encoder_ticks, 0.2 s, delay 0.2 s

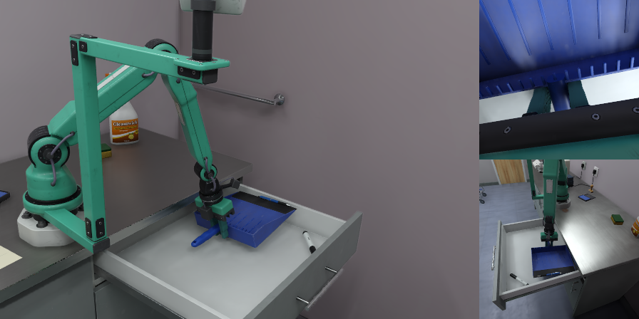R joints 24 48 116 2 -24, 411 -186 37, 23 -10 -97, -1 -99 10, 22. Camera -476 -976 758, 71 59 -38, 65 -76 5
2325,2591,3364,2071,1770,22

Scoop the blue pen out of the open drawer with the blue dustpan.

2367,2580,3426,1941,1905,0
